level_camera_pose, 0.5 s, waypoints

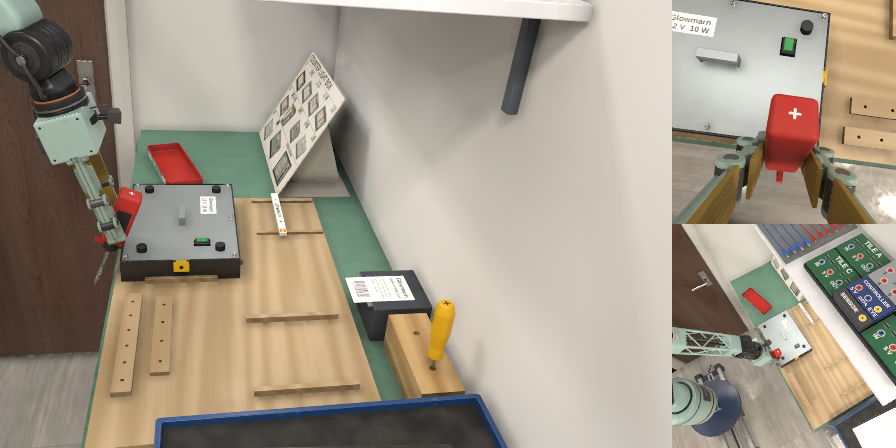R -362 629 1033, 28 96 4, 19 -2 -98, 41. Base. Camera 739, 5 49 87, 100 -10 0
R409657508528596504519498402041 B500500500

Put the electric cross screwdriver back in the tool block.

R414639509529596504519498402032 B500499500
